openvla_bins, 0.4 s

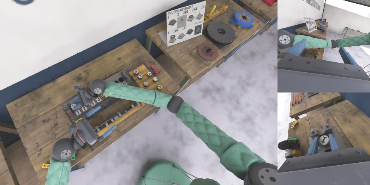R -389 77 856, -79 53 30, -44 -84 32, 34. L -153 116 668, 74 -56 38, 67 69 -27, 110. Base. Camera 983, 8 -40 -91

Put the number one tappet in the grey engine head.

128 131 135 127 135 144 58 128 128 128 128 128 128 255 128 128 128
